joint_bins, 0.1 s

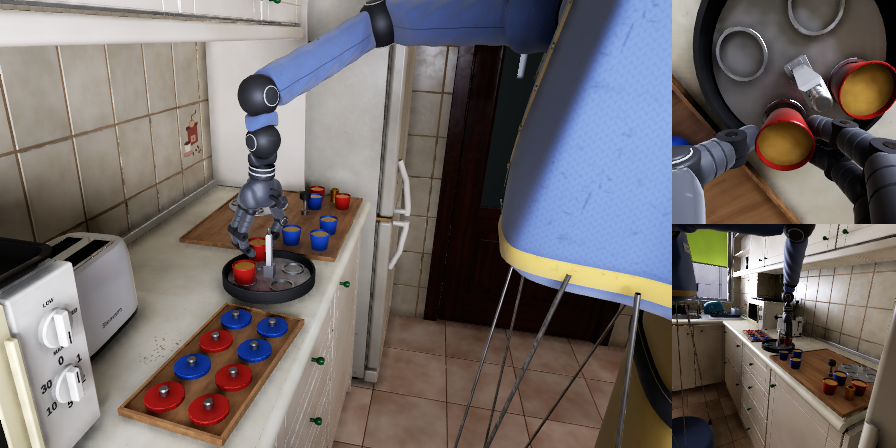R joints 90 32 -112 106 -69 -12 96, 726 -148 971, 10 -5 -99, 40 92 -1, 42, tips 0 -34 176, 15 31 178, -15 32 178. Torso joints 901. Base. Camera 156 759 1462, 35 -86 -38, -92 -39 4

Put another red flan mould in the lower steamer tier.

127 128 128 127 129 127 127 47 128 128 128 128 128 128 128 128 128 128 128 128 128
